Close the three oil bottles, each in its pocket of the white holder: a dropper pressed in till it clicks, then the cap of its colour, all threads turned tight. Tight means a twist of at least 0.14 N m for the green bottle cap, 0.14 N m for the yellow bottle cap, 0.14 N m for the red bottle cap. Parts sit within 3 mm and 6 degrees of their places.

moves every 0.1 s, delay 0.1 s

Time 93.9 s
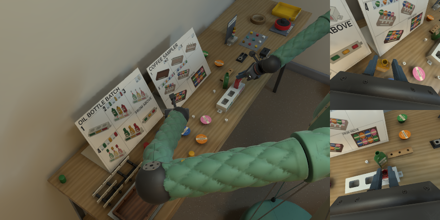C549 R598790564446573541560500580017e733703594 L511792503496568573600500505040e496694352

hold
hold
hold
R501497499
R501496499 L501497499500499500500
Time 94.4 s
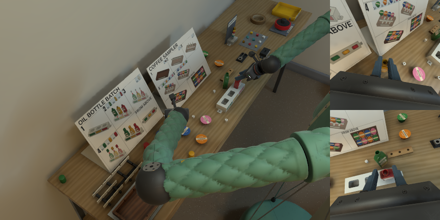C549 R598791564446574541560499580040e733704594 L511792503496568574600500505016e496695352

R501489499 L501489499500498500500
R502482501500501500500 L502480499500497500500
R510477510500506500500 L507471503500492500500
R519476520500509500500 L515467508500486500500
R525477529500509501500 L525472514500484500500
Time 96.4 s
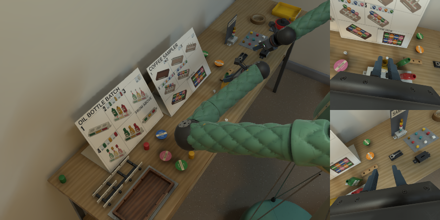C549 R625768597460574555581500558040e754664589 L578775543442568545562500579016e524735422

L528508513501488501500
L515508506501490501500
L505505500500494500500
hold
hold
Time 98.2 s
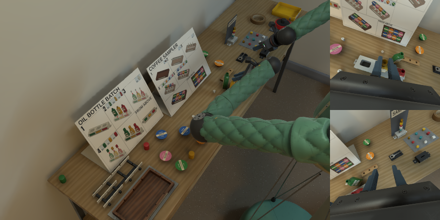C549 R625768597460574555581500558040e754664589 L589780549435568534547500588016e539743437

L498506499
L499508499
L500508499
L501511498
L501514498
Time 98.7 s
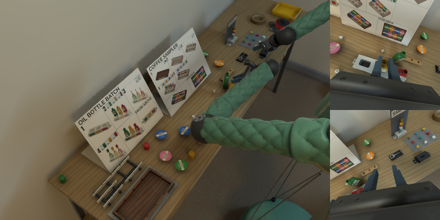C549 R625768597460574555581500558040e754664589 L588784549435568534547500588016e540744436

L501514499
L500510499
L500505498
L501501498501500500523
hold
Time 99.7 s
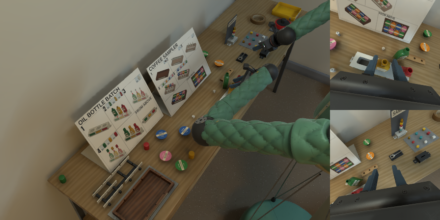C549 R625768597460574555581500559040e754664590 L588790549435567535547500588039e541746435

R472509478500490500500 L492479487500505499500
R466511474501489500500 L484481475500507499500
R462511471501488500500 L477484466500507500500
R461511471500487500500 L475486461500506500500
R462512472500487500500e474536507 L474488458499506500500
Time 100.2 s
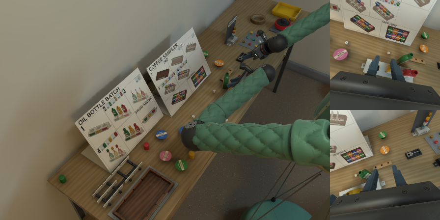C549 R609774586451574547569500572040e745680593 L582781540439568540554499584031e530741425

R464513472500487500500 L474488458499506500500e471489454
R466511473500488501500 L474489458500507500500
R470510476500489500500 L474490458500507500500
R479506483500492500500 L474490460500507500500
R487503488500495500500 L474490459500507500500
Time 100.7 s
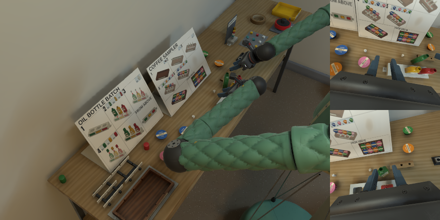C549 R590781572442574535551500586040e733698596 L568776518444568547565500576031e514734399

R494501494 L474490458499507500500
R499499498 L474490459499507500500
L474490459500507500500
L474489459500507500500
L476490462500507500500
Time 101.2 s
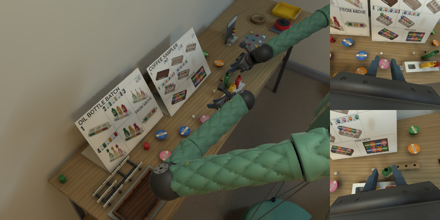C549 R586782569441574532547500588040e730701596 L552770493452569555575500566031e503722367

L480492468500506500500
L486495478500504500500
L493497487
L497498494
hold
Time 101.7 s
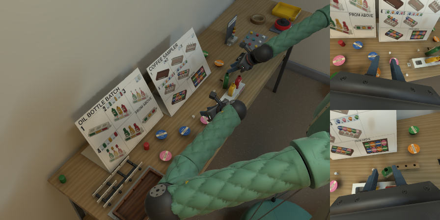C549 R586782569441574532547500588040e730701596 L544767481456569558580500560031e501712345

hold
hold
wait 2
L500499498
R500498498
L500499498
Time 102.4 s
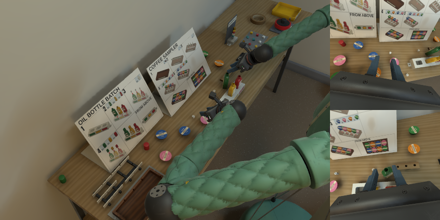C549 R586782569441574532547500588040e730701596 L544767481456569558580500560031e501712344

hold
hold
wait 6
R498507501
R495516502
R493519502
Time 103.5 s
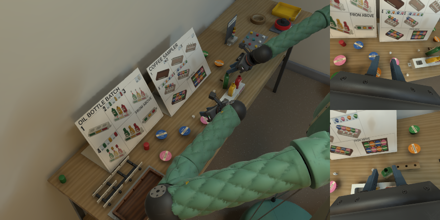C549 R586783570441574532547500588040e729702596 L544767481456569558580500560031e501712344

R494517503
R497511502
R499505500 L501498499500501500500
R500501498
L500499498
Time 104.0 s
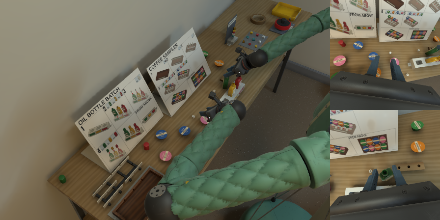C549 R583792571441574532547500588040e727707595 L544767481457569558580500560031e501712344

L500499498
R500498499500500501460
hold
hold
hold
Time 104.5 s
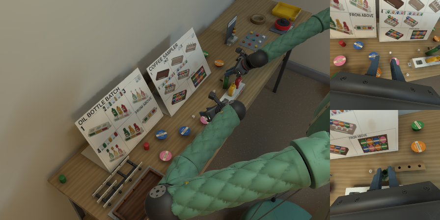C549 R583792571440574532547500588017e727707595 L544767481457569558580500560031e501711343

R500497498
R499489498501501500500
R496480496501503500500
R486475489500505500500
R476473481500507500500
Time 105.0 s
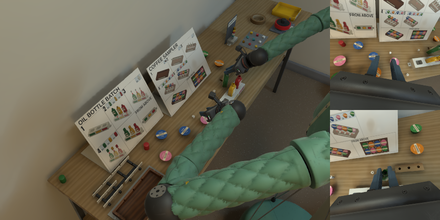C549 R581787570441573534550500587017e726707596 L544767481457569558580500560031e501711343

R474471472500510500500
R480471466500512500500
R492471461500512500500
R503473457500511500500
R511477454501512500500
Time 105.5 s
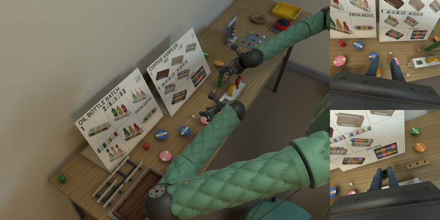C549 R572772553449574544566500576017e709720595 L543768481457569558580500559031e501711343

R515486455501513500500
R513508464500514500500
R509527475500514500500e477534484
R506530486500510500500
R503523495500506500500
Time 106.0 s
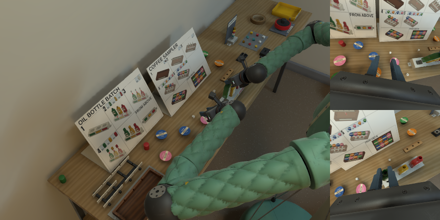C549 R578775535461574555582500558017e695737588 L544767481457569558580500560031e501712344

R502511498
hold
hold
hold
hold
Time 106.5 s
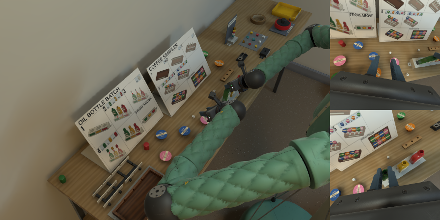C549 R579779535463574556584500555017e694740586 L544767481457569558580500560031e501711344

R500499499
hold
R500499499
R500499499
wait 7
R500502499
R500506499501501499500
R500508498
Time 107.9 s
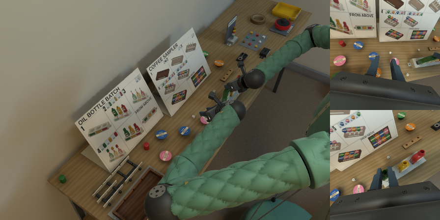C549 R578780535463574556584500555017e694741586 L543767481457569558580500560031e501711344

R500508498500500500500
R500511499
R501514499
R501514498
R501511498
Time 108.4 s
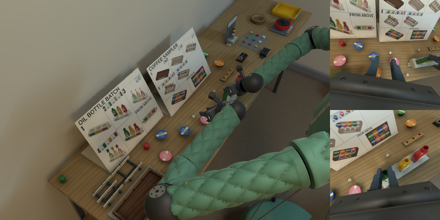C549 R578787535464574557584500554017e694743585 L543767481457569558580500560031e501711344

R500505499
R500501499500500500524
hold
hold
hold
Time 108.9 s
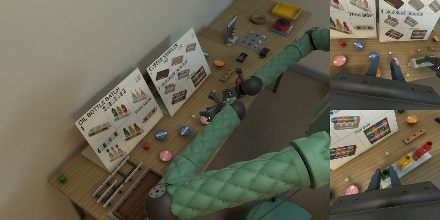C549 R578790535464574557584500554024e695744584 L543767481457569558580500560031e501711344

R501497499
R501490499
R500484499499499499492
R498487503495497497500
R496495508491495494500
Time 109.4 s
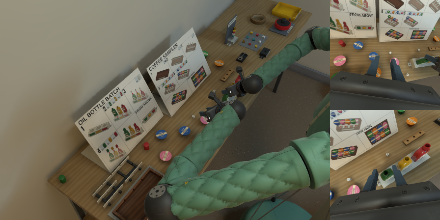C549 R578788535464574556584500555041e695743585 L543767481457569558580500560031e501711344

R492504519489494492500
R487512528488493491500
R485518534488493491500
R484522535489494491500
R487523530489494491500
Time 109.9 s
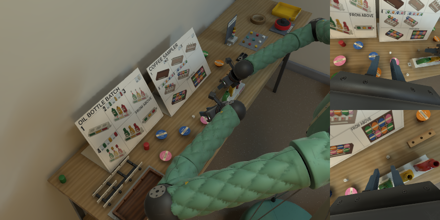C549 R573790545470587538578499563033e697733590 L544767481457569558580500560031e501711344

R490522523489493491500
R495517513490494492500
R499512504493495493500
R500505500
R500500499499499499500
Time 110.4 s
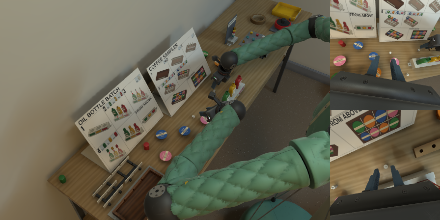C549 R568803558483597516569500572033e695731592 L543767481457569558580500560031e501711344

hold
hold
hold
hold
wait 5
R500508499
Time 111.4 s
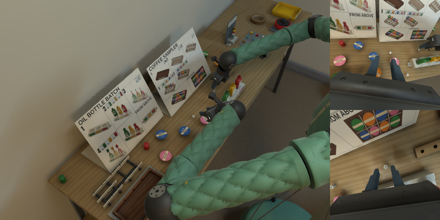C549 R568803558484597515569500573033e694731592 L544767481457569558580500560031e501711344

R500518500
R500521501
R499518500
R499511500
R500505499
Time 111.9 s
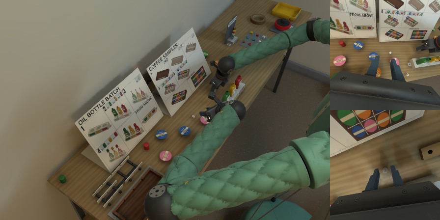C549 R567813559484597515569500573033e694734590 L543767481457569558580500560031e501711344

R500501499
hold
hold
R501498499500500500468
hold
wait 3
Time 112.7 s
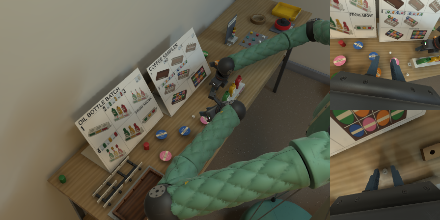C549 R567814559484597515569500573033e694734590 L544767481457569558580500560031e501711344

hold
hold
hold
R500497498
R501488498
R502476499
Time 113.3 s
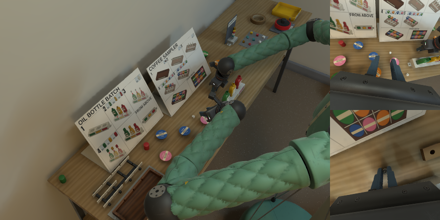C549 R567813559484597515569500573013e694734590 L544767481457569558580500560031e501711344

R505463499500501500500
R510454499
R521452499500502499500
R531456500
R541465500500501500500
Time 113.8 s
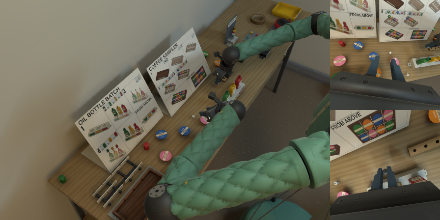C549 R572794559484597516570500571013e699725594 L543767481457569558580500559031e501711344

R547473500500502500500
R552481500
R550488499
R539497499500501500500
R526505499
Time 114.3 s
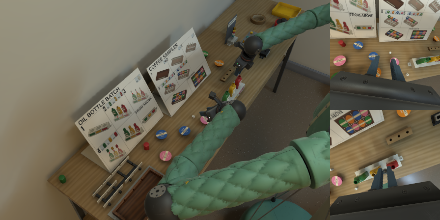C549 R597781559484597516571500570013e721707597 L544767481457569558580500560031e501711343

R513505499
hold
hold
hold
hold
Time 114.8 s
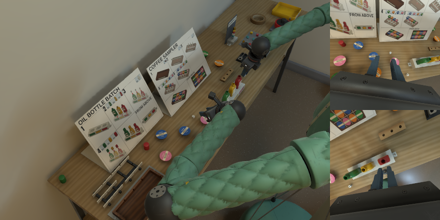C549 R604783559484597516572500569013e727703596 L543767481457569558580500560031e501711343

hold
hold
R501498498
hold
hold
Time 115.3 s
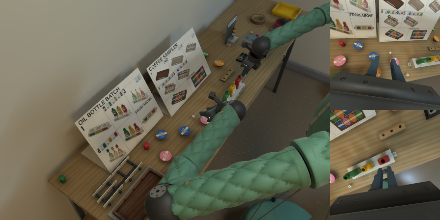C549 R604783559484597516572500569013e727703596 L544767481457569558580500559031e501711343

hold
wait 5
R494499505500501500500
R487501511
R487504510
R492507506
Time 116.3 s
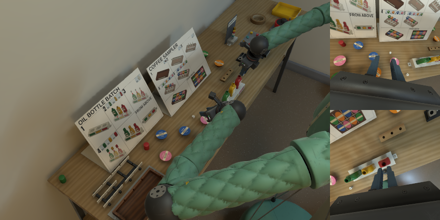C549 R602783562484597516573500569013e726704597 L544767481457569558580500560031e501711343

R497506502
R500505500
R501505498
R501507498
R500508499
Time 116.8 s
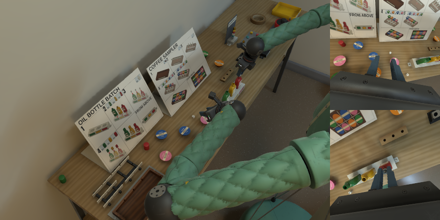C549 R599787564484597516573500569013e724706596 L544767481457569558580500560031e501711343

R500509499
R501510499
R501508499
R501503499
R501497499
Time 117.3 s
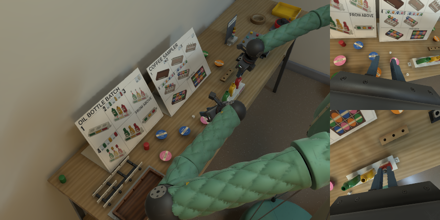C549 R599789564484597517573500569013e724707596 L544767481457569558580500560031e501711344

R501493499
R500490499
R501489498
R501491498
hold
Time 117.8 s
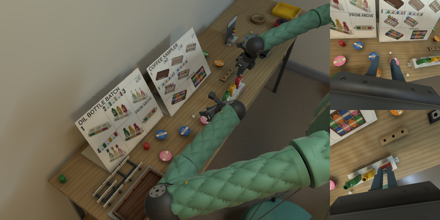C549 R599786564484597516573500569013e724706596 L543767481457569558580500560031e501711343

R500497499
hold
hold
hold
hold
